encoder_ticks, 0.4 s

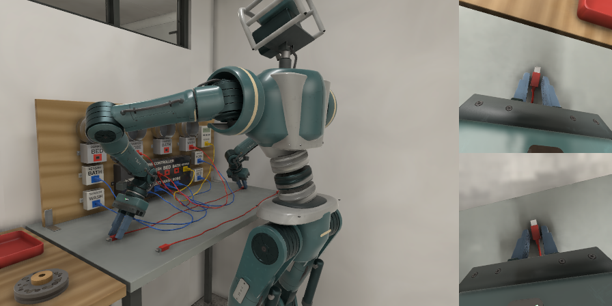R joints 82 35 -124 77 -119 73 -43, 514 -362 818, 12 -56 -82, -98 -20 0, 25. L joints 73 56 -116 103 -124 88 -18, 353 402 816, -12 56 -82, 98 20 0, 25. Torso joints 453. Base. Camera -494 762 1188, 70 -70 -13, -71 -71 2
2979,2446,634,2930,699,2880,1560,25,2883,2684,732,3219,643,3048,1842,25,453,0,0,2048

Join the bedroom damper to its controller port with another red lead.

2976,2445,634,2927,698,2878,1560,0,2881,2681,731,3216,640,3046,1844,0,453,0,0,2048
